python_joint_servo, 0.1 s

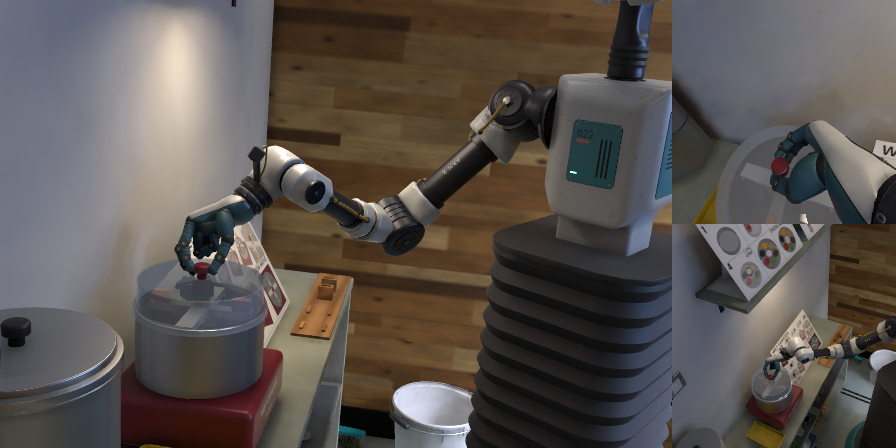R joints 23 32 98 20 -70 73, 592 -412 281, 49 41 -77, 58 -81 -6, 20, tips 16 26 124, 24 60 125, 6 62 124, -10 43 56, -22 42 51. Torso joints 359. Base. Camera 1302 514 692, -72 -64 -27, -68 73 8
arm.servo_j([0.396, 0.555, 1.707, 0.349, -1.218, 1.273])
arm.gripper.move(0.020)
arm.move_thumb(0.016, 0.026, 0.124)
arm.move_index(0.024, 0.060, 0.125)
arm.move_middle(0.006, 0.062, 0.124)
arm.move_ring(-0.010, 0.043, 0.056)
arm.move_little(-0.022, 0.042, 0.051)
torso.move(0.359)
base.move(0.000, 0.000, 0.000)

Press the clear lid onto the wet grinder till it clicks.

arm.servo_j([0.389, 0.549, 1.687, 0.344, -1.197, 1.268])
arm.gripper.move(0.005)
arm.move_thumb(0.017, 0.043, 0.119)
arm.move_index(0.023, 0.054, 0.124)
arm.move_middle(0.006, 0.058, 0.123)
arm.move_little(-0.022, 0.042, 0.050)
base.move(0.000, 0.000, 0.001)
